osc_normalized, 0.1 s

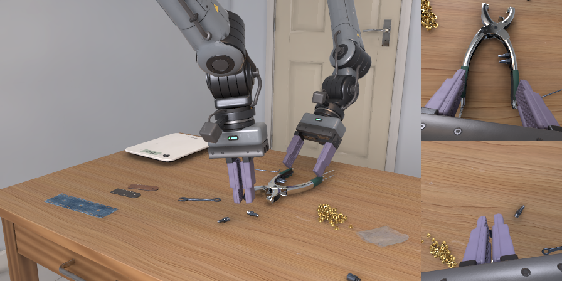R 228 -247 62, 14 -1 -99, -98 -16 -13, 10. L 251 28 36, -21 -63 -75, -95 31 0, 72. Base. Camera 525 -923 366, -46 85 -27, 88 47 -1

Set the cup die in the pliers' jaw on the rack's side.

[-0.011, 0.075, -0.003, -0.032, -0.089, 0.195, 1.00, 0.000, 0.000, 0.000, 0.000, 0.000, 0.000, -0.53, 0.000, 0.000, 0.000]
